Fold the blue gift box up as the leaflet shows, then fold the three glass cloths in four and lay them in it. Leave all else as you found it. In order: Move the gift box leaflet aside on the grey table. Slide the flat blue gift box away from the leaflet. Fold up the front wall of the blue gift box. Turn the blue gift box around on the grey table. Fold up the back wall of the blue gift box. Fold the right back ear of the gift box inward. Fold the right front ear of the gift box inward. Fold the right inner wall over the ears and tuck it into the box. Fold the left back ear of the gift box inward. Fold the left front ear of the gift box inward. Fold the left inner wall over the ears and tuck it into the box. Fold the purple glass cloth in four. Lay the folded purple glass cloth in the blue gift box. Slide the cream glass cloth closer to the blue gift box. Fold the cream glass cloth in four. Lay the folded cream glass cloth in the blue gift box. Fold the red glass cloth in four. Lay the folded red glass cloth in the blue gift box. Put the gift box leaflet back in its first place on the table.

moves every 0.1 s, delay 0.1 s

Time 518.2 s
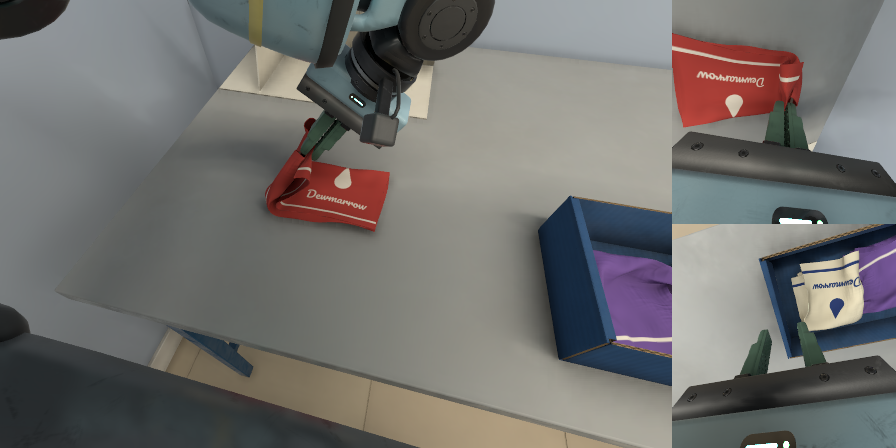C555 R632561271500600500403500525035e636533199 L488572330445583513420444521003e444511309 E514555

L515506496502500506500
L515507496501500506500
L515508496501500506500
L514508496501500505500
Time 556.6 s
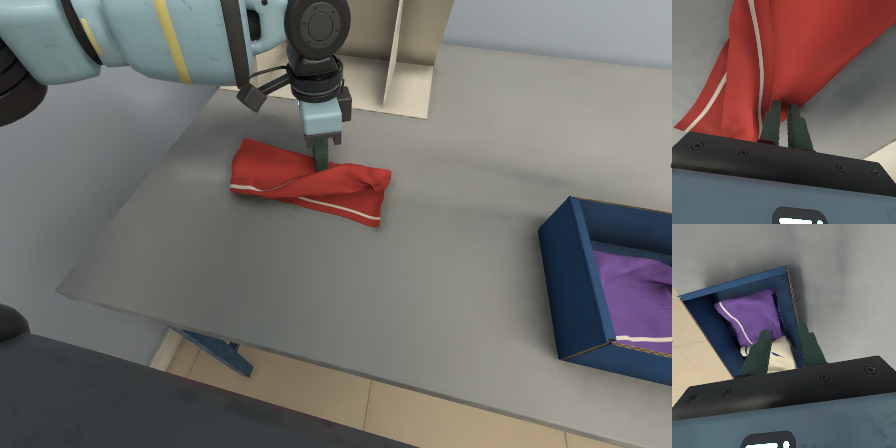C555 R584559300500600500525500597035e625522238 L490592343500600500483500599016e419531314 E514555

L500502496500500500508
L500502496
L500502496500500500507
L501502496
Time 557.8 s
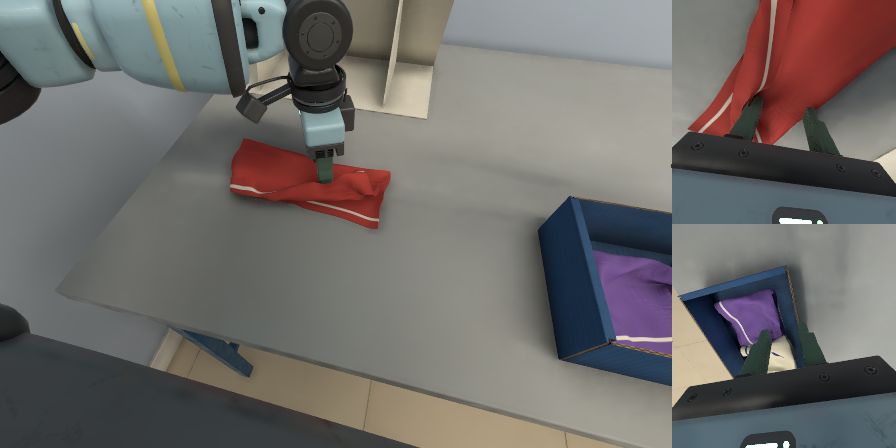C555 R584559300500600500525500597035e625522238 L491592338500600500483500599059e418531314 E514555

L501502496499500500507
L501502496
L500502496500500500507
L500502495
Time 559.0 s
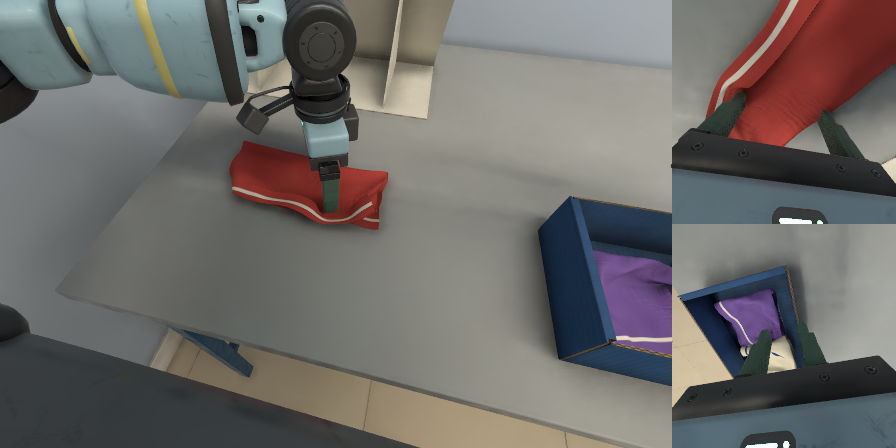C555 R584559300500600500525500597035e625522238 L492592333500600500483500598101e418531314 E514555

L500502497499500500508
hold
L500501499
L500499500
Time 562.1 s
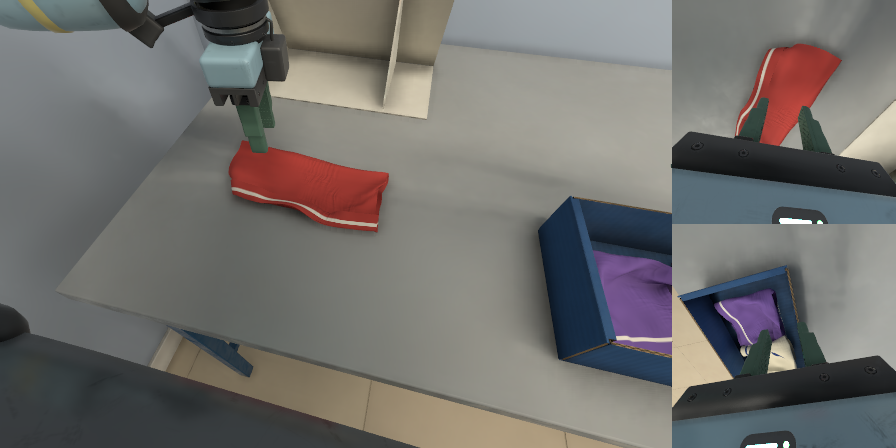C555 R584559300500600500525500597035e625522238 L472571335500600500507500600040e400523308 E514555

hold
R492500502 L498501500500501500497
R484500504500500500496 L496503500500502500491
R475501506 L494504501500503500500
R470501507500500500497 L494505501500503500494
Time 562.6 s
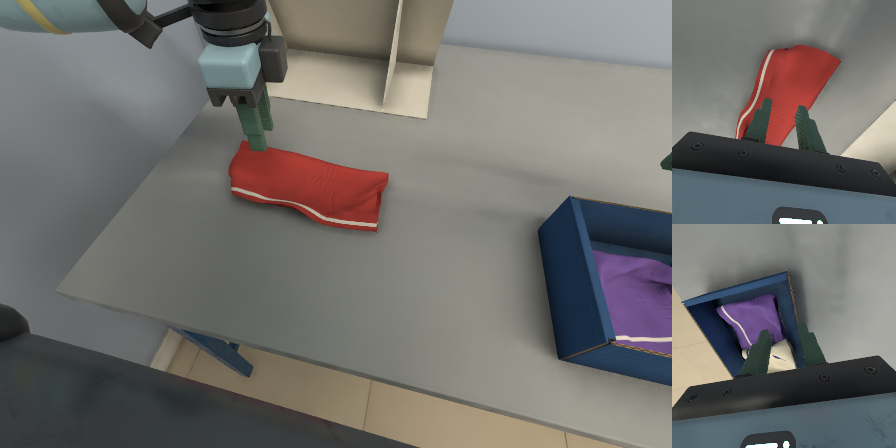C555 R580559301500600500525500597032e624522240 L472572335500600500509500600031e399524308 E514555

R468501508 L494506500500504500500
R467501508 L494506500500504501495
R467501508e482492520 L494505500500503501500
R467501508500500500494e481493520 L494505500500503500494
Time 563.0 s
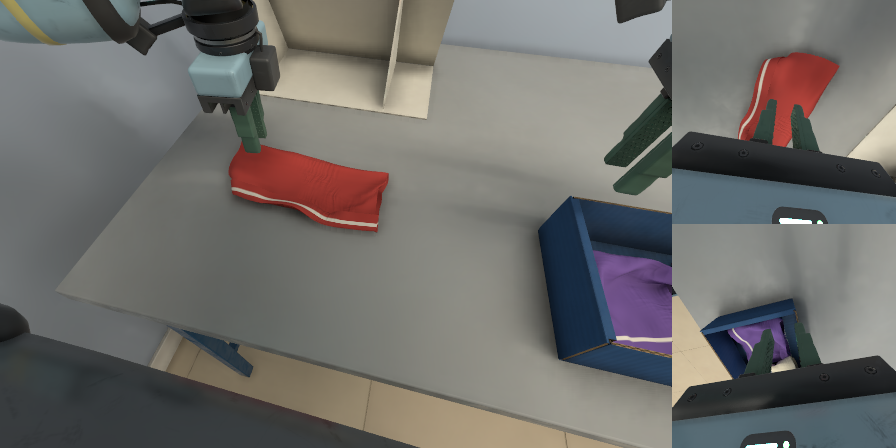C555 R567559304500600500525500597029e617521249 L469574335500600500514500599020e397525307 E514555

R467500508e480495520 L494505501500504500500
R468501508 L494506501500504500496
R468502508500499500500 L494506500500503500500
R468503508500499500495 L495506500501502500500
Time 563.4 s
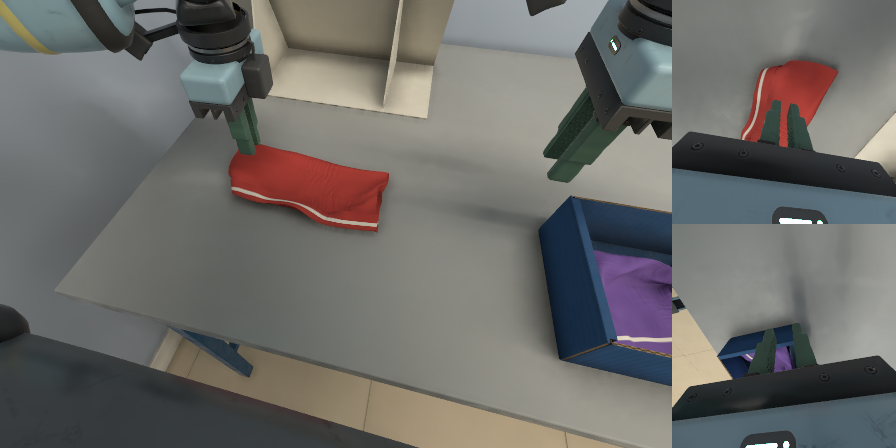C555 R552559308500600500525500597023e609518258 L466576335499600500520500598010e395527306 E514555

R468506508 L496507500501502500500
R469510508500500500497 L496507500500502500497
R470512507 L497507501500502500500e496500498
R470512507500500501497 L498508501500502500500
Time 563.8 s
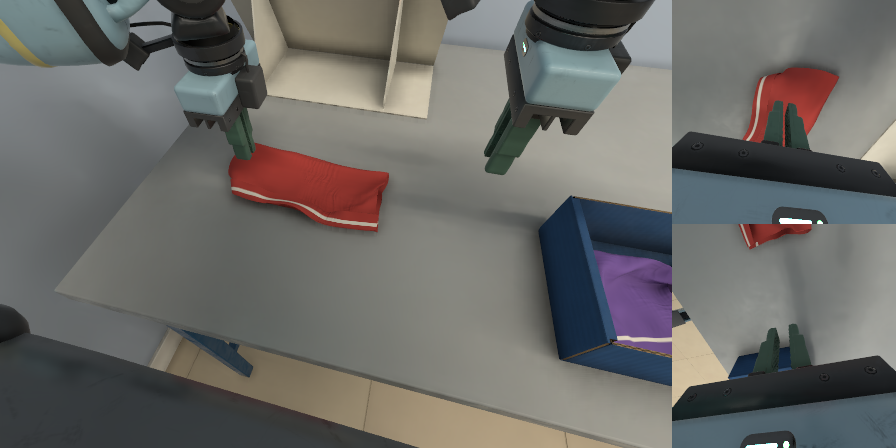C555 R538562312501600500524500597015e599518266 L464579335499600500523500597005e393528306 E514555

R470513507 L498507500
R470514508500500500500 L499508500
R470512508 L500508500
R470512508500500500496 L500508500
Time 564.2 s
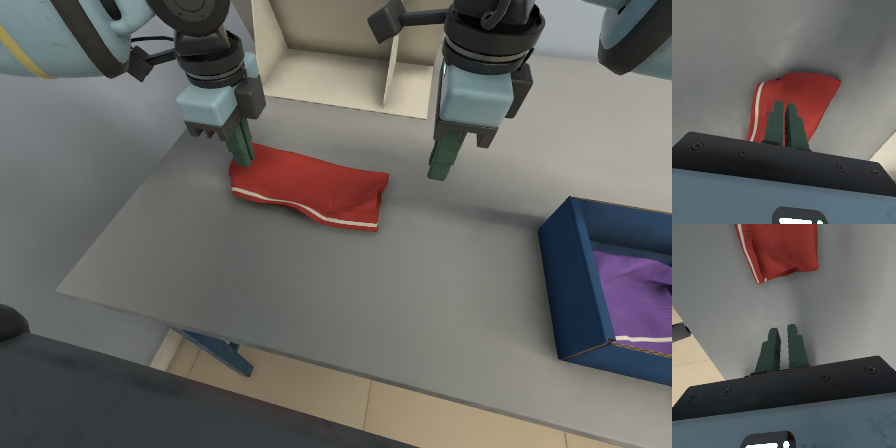C555 R525568315500600499524501597012e588521273 L463583336499600500525500597005e393529305 E514555

R471514507 L500508500
R472515507e474504510 L500508500
R476519506 L500508500
R480524505 L500508500
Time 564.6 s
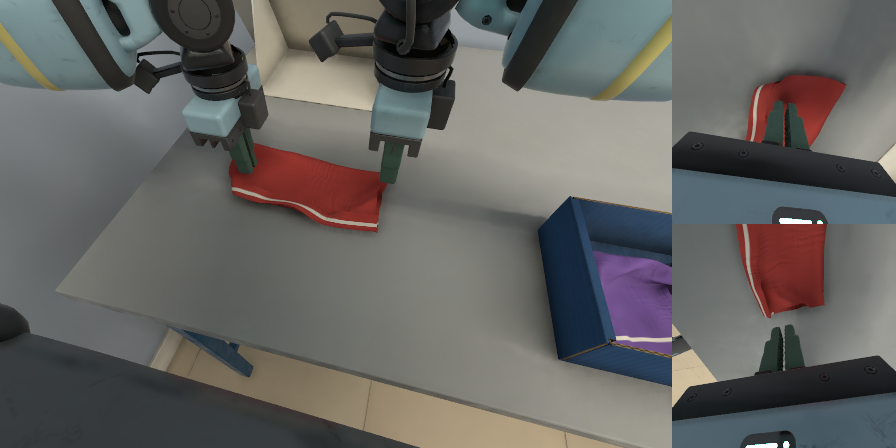C555 R512574319500600499525501597005e577523278 L463586336499600500525500597005e392531306 E514555

R487530504 L500508500
R493531502 L500508500
R497525500 L500506500
R499517500 L500504500500500500497
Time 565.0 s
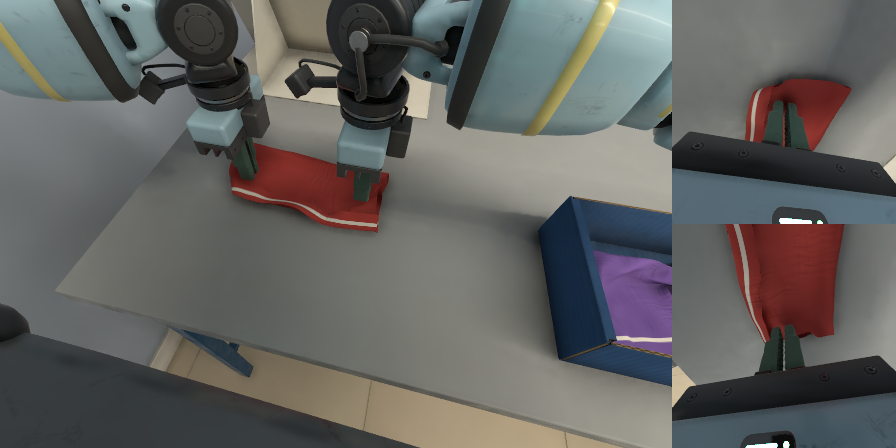C555 R506586320500600499525501597005e572529280 L463590336499600500525500597005e392533306 E514555

R500509500 L500502500
L500501500500500500507
R500500500500500500497
hold
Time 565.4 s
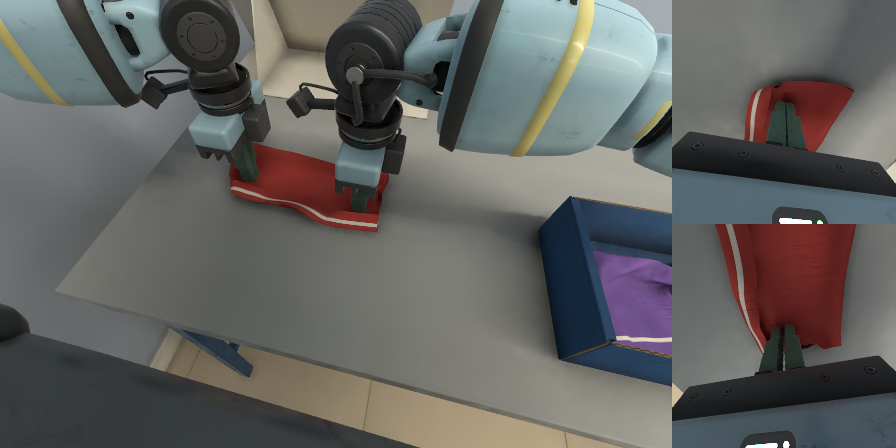C555 R505591320500600499524501597005e571532281 L463591336499600500525500597004e392533306 E514555

R500500500500500500507
hold
hold
hold
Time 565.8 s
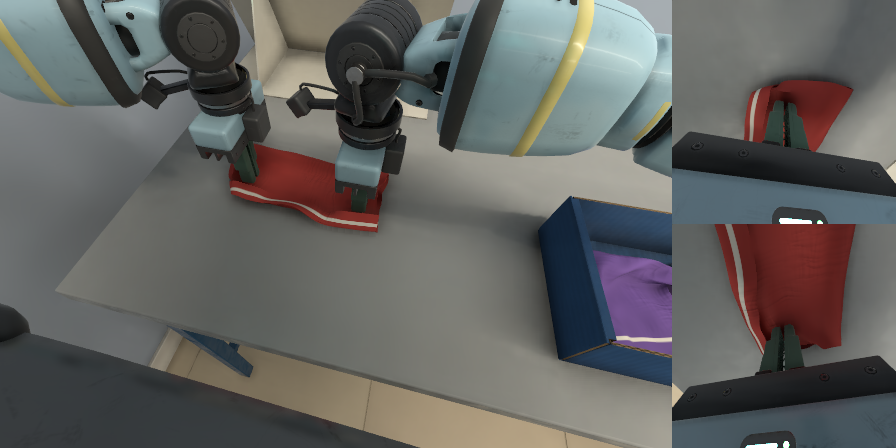C555 R505591320500600499524501597004e571532281 L463591336499600500525500597004e392533306 E514555

hold
R500501500 L500501500
R500502500 L500502500
R500502500 L500503500
R500502500
R500502500 L500502500
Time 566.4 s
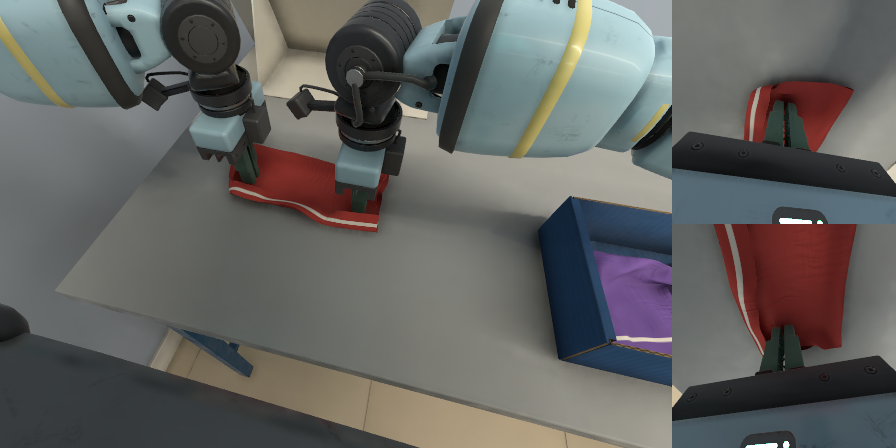C555 R505591320500600499524501597004e571532281 L463592336499600500525500597004e392533306 E514555

R500502499 L500503500
R499502498 L499502498
R499502497500500500506 L499502497500500500506
R499502496 L499502496
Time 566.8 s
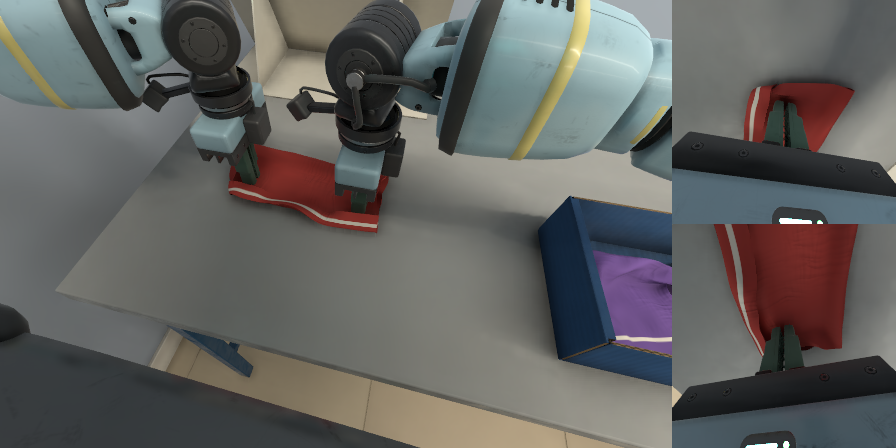C555 R505592320500600500525500597004e571532281 L463592335499600501525500597004e392534306 E514555

R500502496500500500508 L499502496500500500506
R500502497 L499502496
R499502497500500500506 L498502497499500500507
R499502496 L498502497
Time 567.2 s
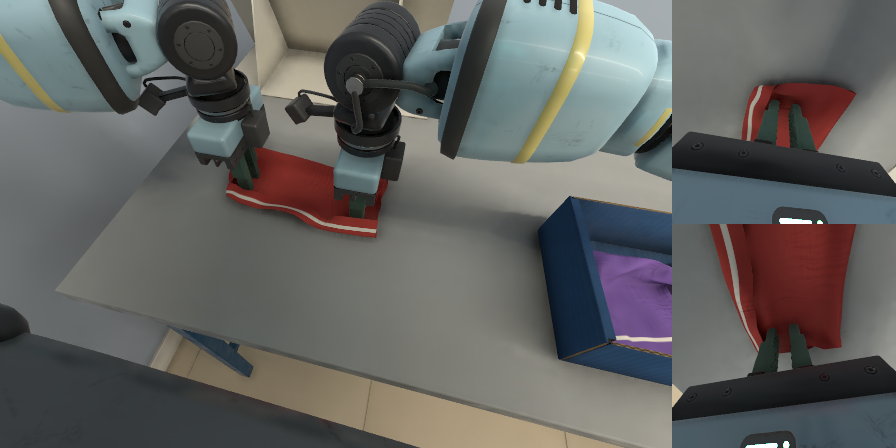C555 R505592319500600500524500597016e572532281 L463592334500600501525499597015e391534305 E514555

R499502496500500500507 L498502496500500500507
R499502496 L499502496
R499502496499500500506 L499502496500500500506
R500502497 L499502497
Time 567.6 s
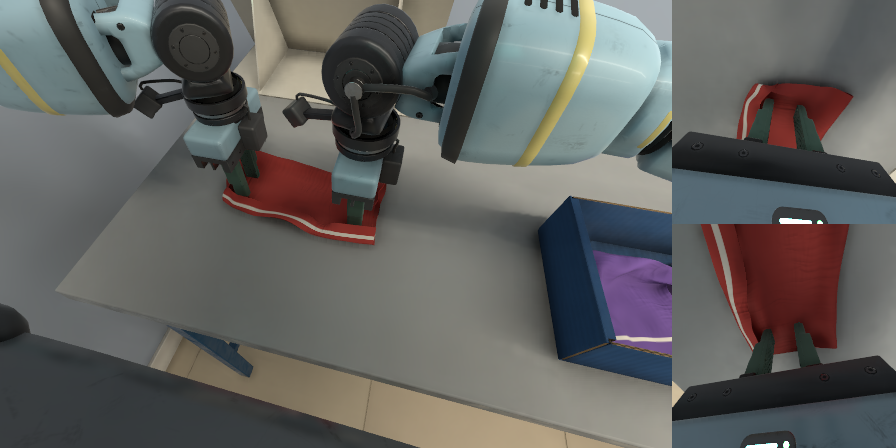C555 R504592317500600500525500597028e572532281 L463592332500600501525499597028e390534305 E514555

R500502497500500500507 L499502497500500501507
R499502496 L498502496
R499502496500500500507 L499502496500500500506
R500502496 L499502496
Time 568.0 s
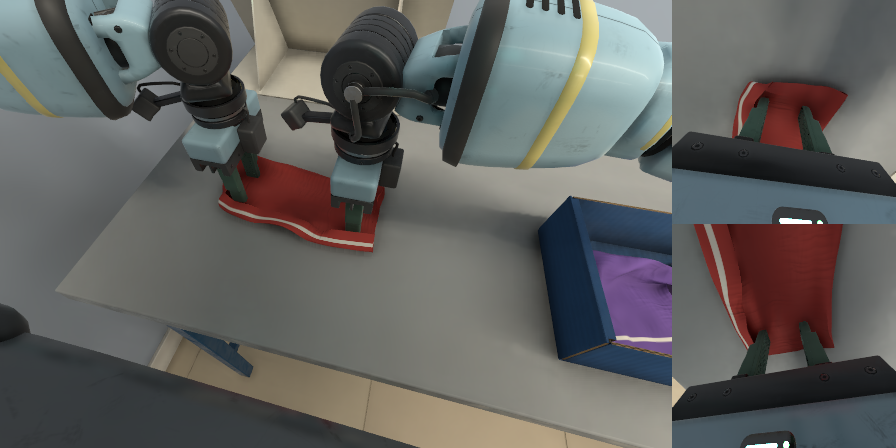C555 R504592316500600500524500597040e573532280 L462592331499600501525499597040e390534305 E514555

R500502496500500500506 L499502496500501500506
R499502496 L499502497
R499501497500500500506 L498502497500500500506
R499502497 L498502497
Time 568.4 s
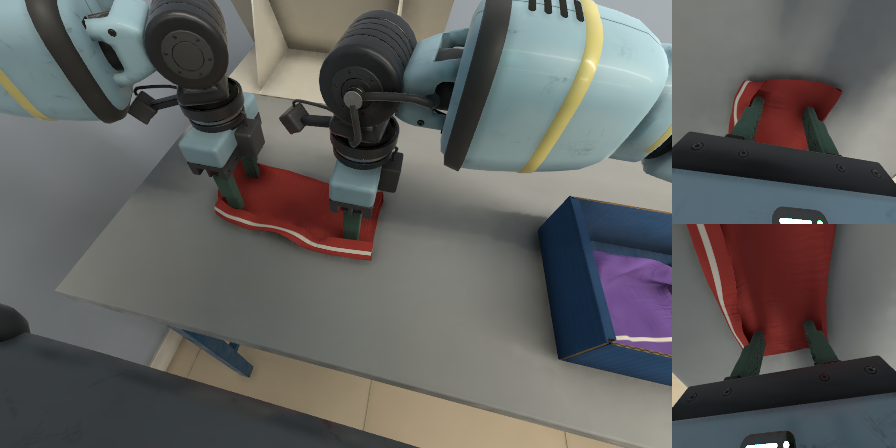C555 R504592314500600500524500597052e573532280 L462592330500600501525499597052e389534304 E514555

R500502497500500500507 L499502496500500500507
R500502496 L499502496
R500502497500500500507 L499502497500500500506
R499502497 L498502497
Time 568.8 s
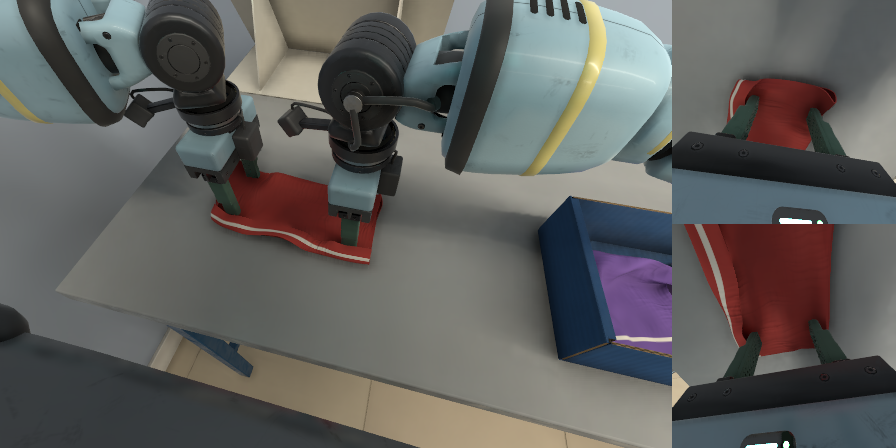C555 R503592313500600500524500597063e573532280 L462592328500600500525500597064e388534304 E514555

R500502498500500500507 L499503497500500500507
hold
L500502499
hold
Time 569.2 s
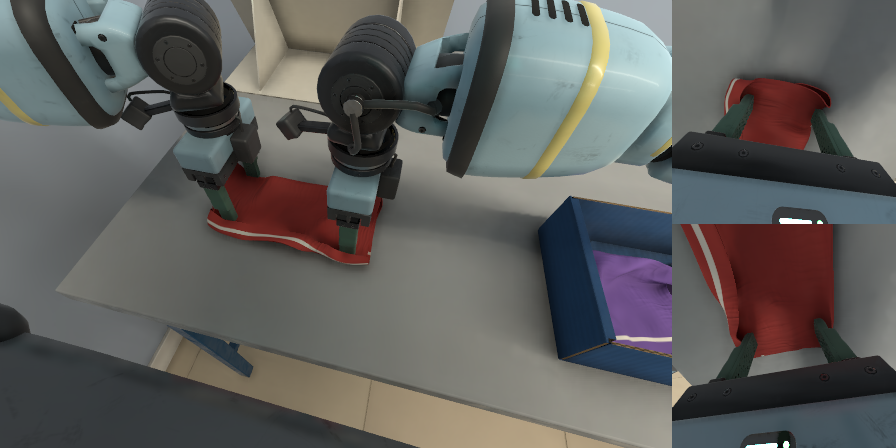C555 R503592312500600500524500597075e574532280 L461592327500600500525500597076e388534303 E514555

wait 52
R500498500 L500497500
R500492500500501499497 L500491500500500500497
R500485499 L500485500
R501480499500500500490 L499481499500500500490
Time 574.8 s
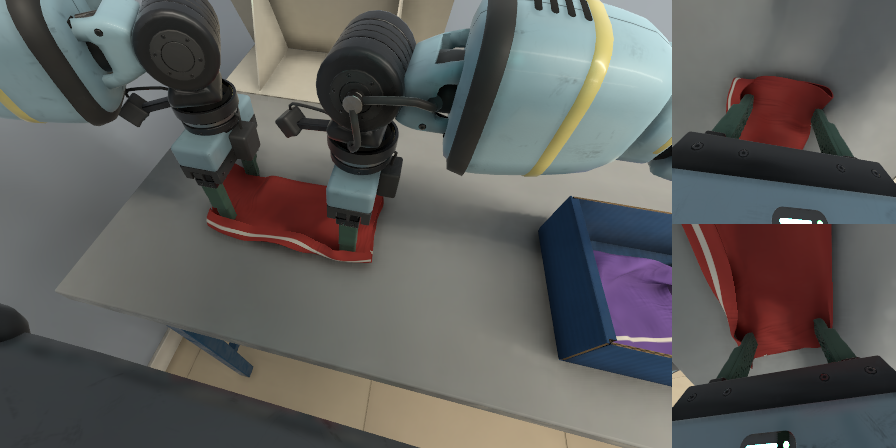C555 R503590311500600500525500597072e573531280 L461590327500600500525500597073e388533303 E514555

R502480497500500500500 L497479497500500500489
R503481495500500500485 L495480495500500500484
R503481493 L494481494
R504482492500500500491 L494482494499500500491
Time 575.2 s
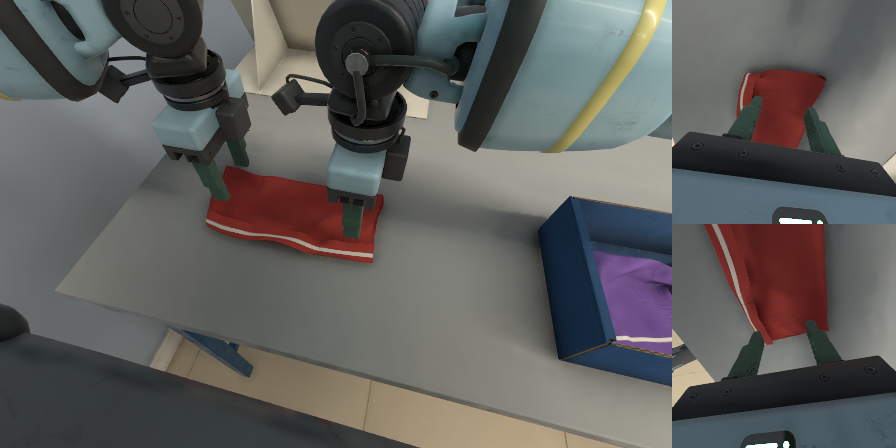C555 R504582310500600500525500597049e574526279 L460581326500600500525500597048e387530302 E514555

R504486493 L495486495
R502491496 L497490496
R500496498
hold
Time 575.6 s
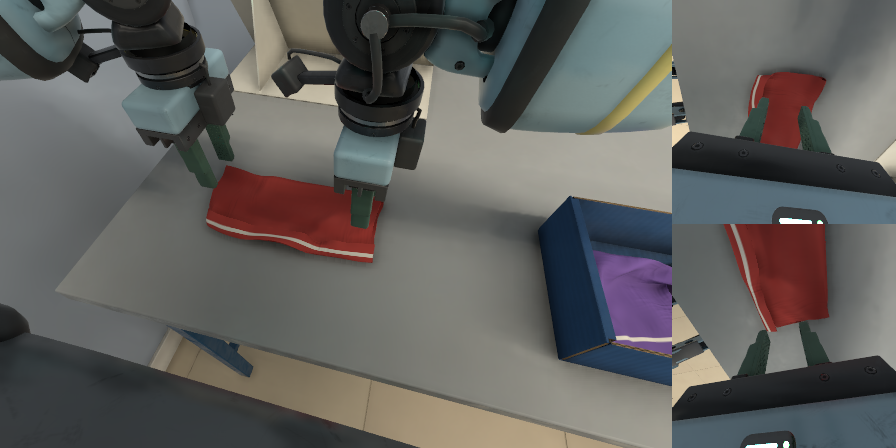C555 R505575307500600500525500597040e576523278 L458575323500600499525501597039e385528301 E514555

R500500500 L500500500
hold
R500501500499500500493 L500501500500500500492
R500504500498500500500 L500504499498500501500
R500508501496500501481 L499509498496500501484e501500501
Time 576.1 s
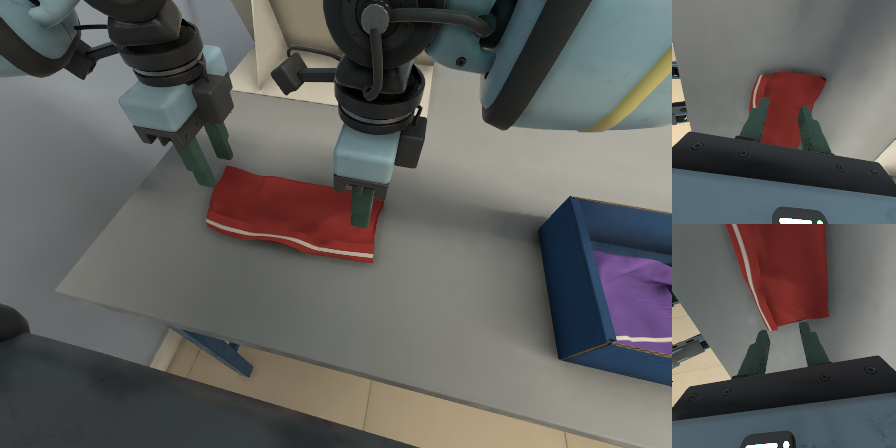C555 R505575307500600500525500597038e576523278 L458575323500600499525501597034e385528301 E514555

R500513502494500501500 L499513497494500501500
R500517502493500502490 L499516497493500502491
R500518501493500502500 L499518497493500502500
R500517501494500501500 L500518497494500501500
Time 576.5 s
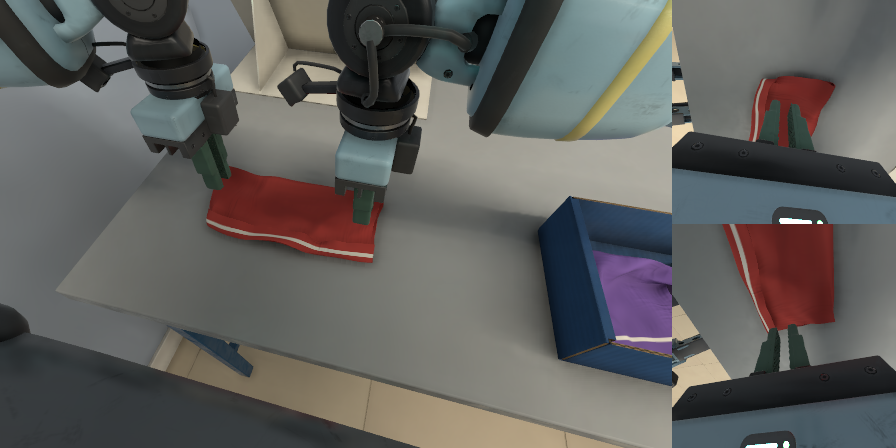C555 R505580308498600491525509596008e576528279 L457580322498600491525509596009e386530302 E514555

R499517500496500501500 L500517497496500501500
R499517500497500501500 L499516498497500501500
R500514499 L499513499
R500509500500500500503 L500509499500500500503
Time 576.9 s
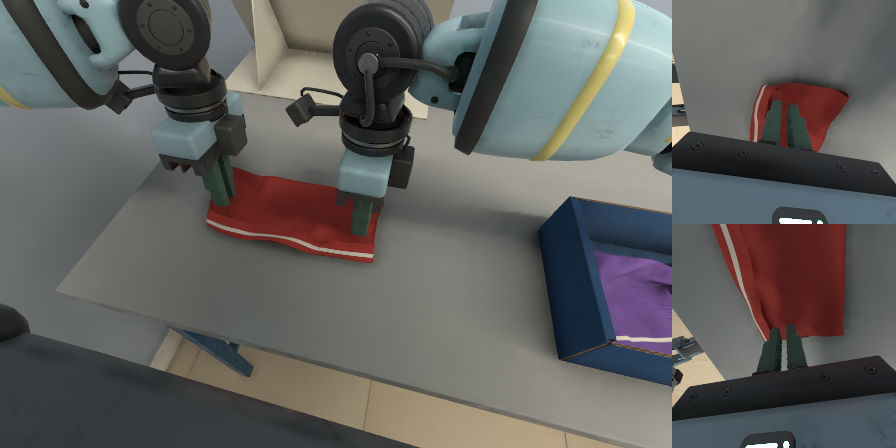C555 R505588308497599484525516596009e575533280 L457588321496599484524517596009e387533303 E514555

R500504500500500500503 L500505499500500500503
R500501500500500500495 L500502500500500500503
L500500500500500500495
hold
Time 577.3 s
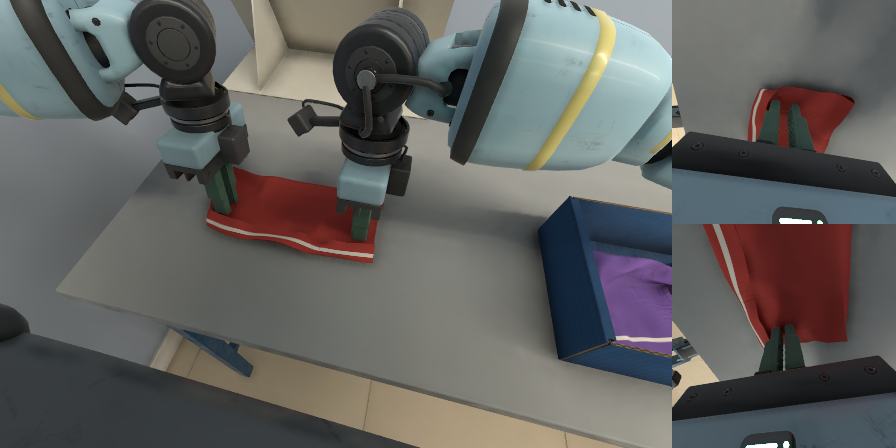C555 R505590308497599484525517595003e575535280 L457590321496599483524517595012e387535303 E514555

R500500500
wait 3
R500501499 L500501500
R500503499 L500502500
R500504500 L500504500
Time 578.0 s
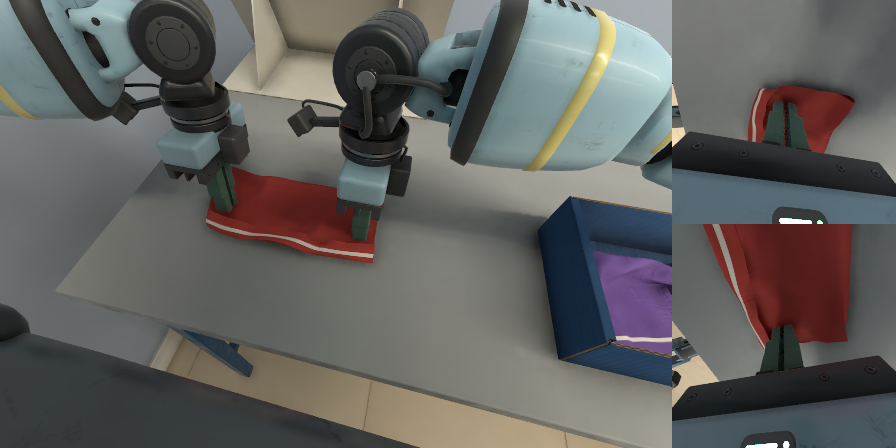C555 R505591308497599484525516596003e575535280 L457590321496599484524517595004e387535303 E514555

R500504500 L500504499
R500504499 L500504499500500500497
L500505499
L499505499500500500505
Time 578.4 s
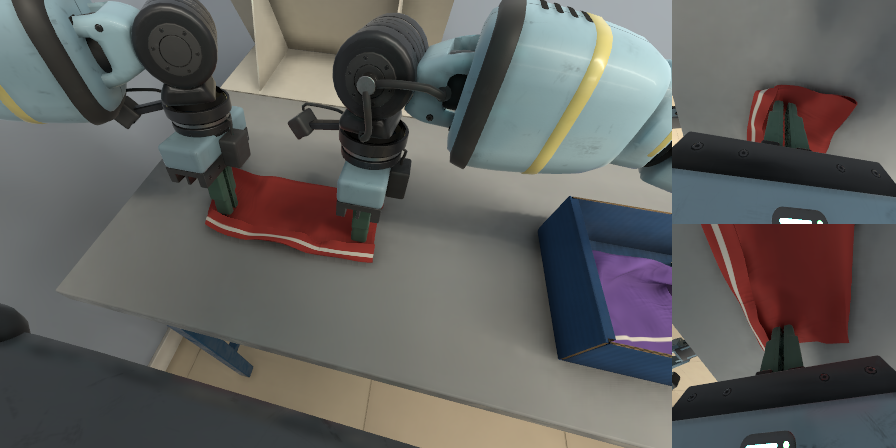C555 R505591308497599484525516596003e575535280 L457591321496599484524517596003e387535303 E514555

L499504499499500500507
R500504499 L499504500500500500500
R500504498501500500500 L499504499501500500500
R499504497502500500507 L499504497502500500505
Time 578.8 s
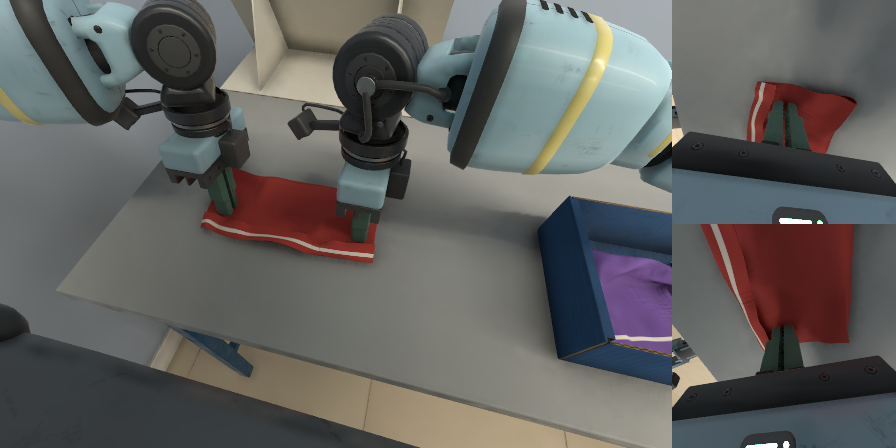C555 R505591308497599484525516596003e575535280 L457592320496599484525516596005e387535303 E514555

R499504496501500499500 L499503497
R499503496501500499512 L498503497501500500508
R500504497 L498504497
R500504497501500500505 L499504497501500500506
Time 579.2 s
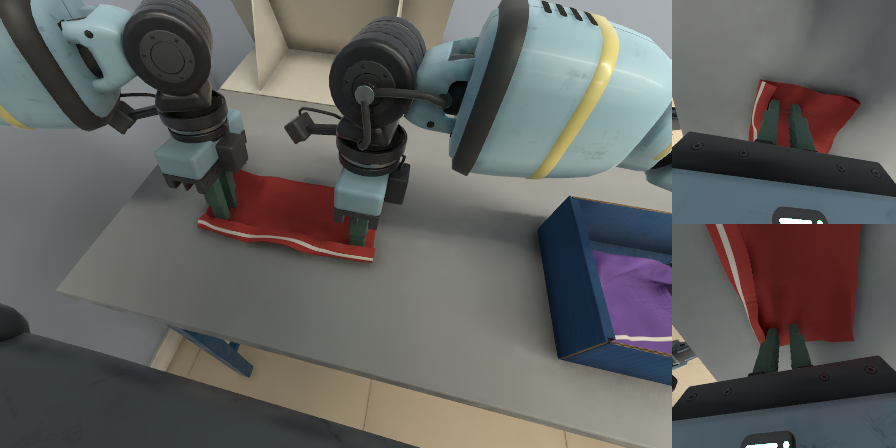C555 R504591306498599488525513596016e575534280 L457591319496599487525513596014e385535302 E514555

R499504496 L499503496501500500500
R499504497500500500506 L499504497501500500506
R499503496500500500500 L499503496
R500504497501500500506 L499503497500500500506
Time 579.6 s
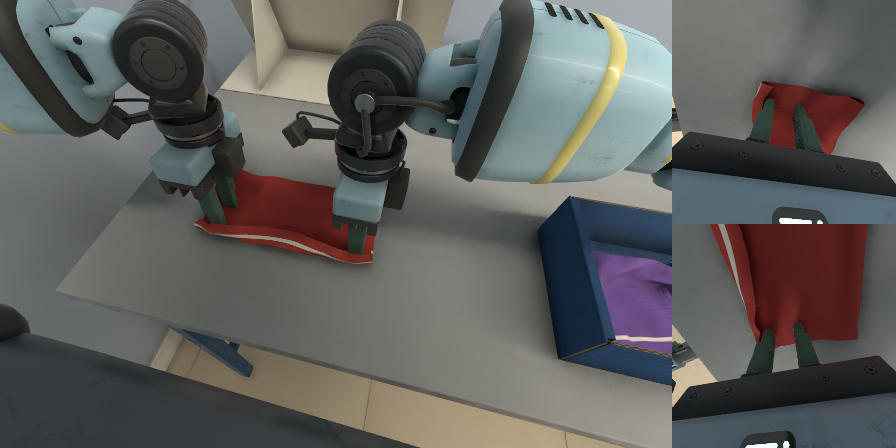C555 R504591305498599489525511596027e576534280 L456591318497599490525511596026e384535301 E514555

R499504496 L498503497500500499500
R499504496500500499505 L498504497501500499506
R499504496501500499500 L499504496
R500504496501500500506 L499504496500500500505
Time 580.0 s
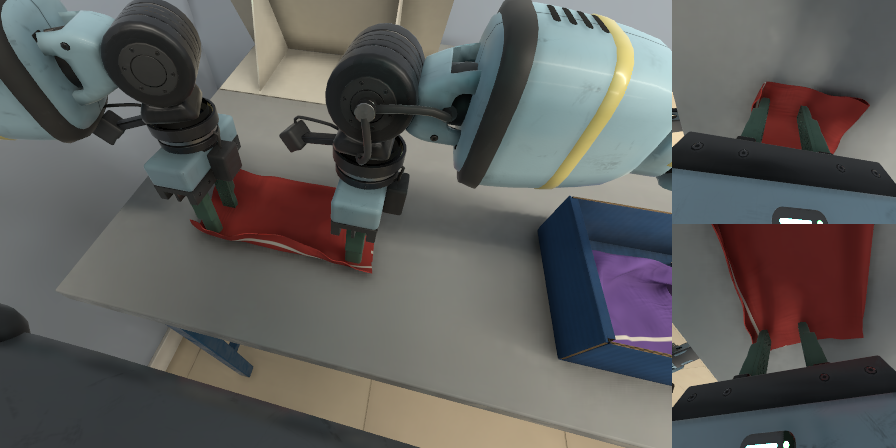C555 R504591304498600491525509596038e576534280 L456591317498600492525508596038e383535300 E514555

R500503496500500500500 L499503496500500500500
R500504497500500500505 L498503497500500500506
R499504496 L498504496
R499504496500500499506 L499504497500500501505
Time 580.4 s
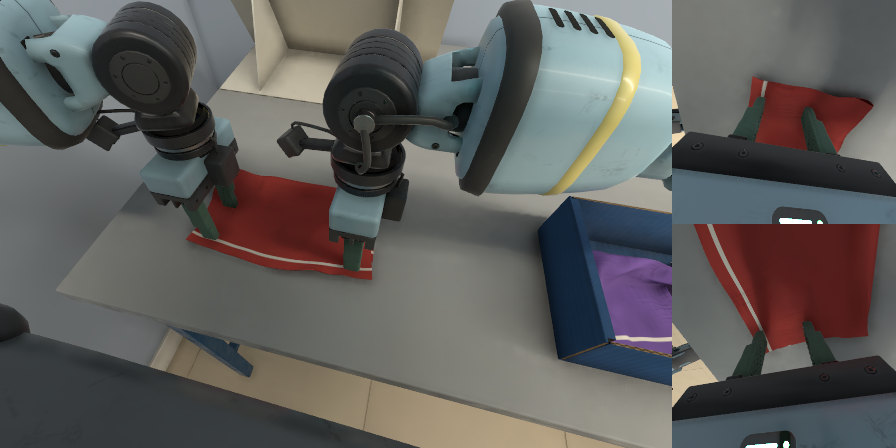C555 R504591302499600494525506597049e577533279 L456591315499600494525507597049e382536299 E514555

R499504496 L499503496500500501500
R499504497500500500506 L499504496500500500506
R499503496 L499504496
R499504496499500500505 L499504496499500500506
